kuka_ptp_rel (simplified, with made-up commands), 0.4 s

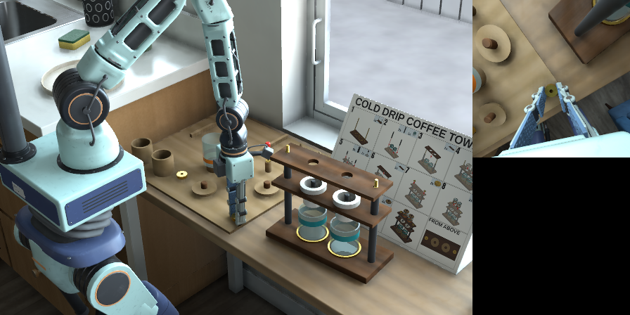R joints 22 43 -4 132 32 6 -38, 329 -148 772, 0 0 -100, -34 -94 0, 28. Torso joints 384. Base. Camera -690 -1292 1881, 57 63 -53, 73 -69 -4

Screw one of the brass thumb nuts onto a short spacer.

PTP_REL {A1 -9.12, A2 -10.41, A3 -10.28, A4 0.18, A5 -4.40, A6 11.82, A7 3.87}
GRIP(16.9)
